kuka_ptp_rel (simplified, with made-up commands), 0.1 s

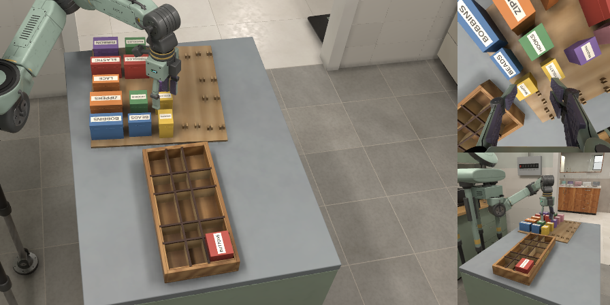R joints -62 110 69 111 -117 -100 -16, 641 10 999, 1 -1 -100, 62 78 0, 61. Torso joints 607. Base. Camera 462 -1129 2136, 21 61 -76, 97 -23 8

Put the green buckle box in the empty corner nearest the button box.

PTP_REL {A1 -3.75, A2 -0.75, A3 -0.30, A4 -0.13, A5 0.38, A6 -0.50, A7 0.65}
